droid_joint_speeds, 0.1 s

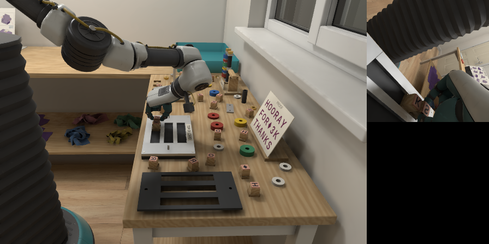R joints 12 51 58 95 -104 -148, 314 -482 48, 31 30 -90, -47 87 13, 8, tips 14 30 124, 15 62 125, 7 45 62, -10 42 56, -22 42 51. Torso joints 417. Base. Camera -396 -936 473, 79 39 -46, 46 -89 2

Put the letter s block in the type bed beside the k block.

[-0.34, 0.12, 0.45, 0.09, 0.36, 0.10, 1.00, 0.000, 0.000, 0.000, 0.000, 0.000, 0.000, 0.000, 0.000, 0.000, 0.000, 0.000, 0.000, 0.000, 0.000, 0.000, 0.000, 0.000, 0.000, 0.00]
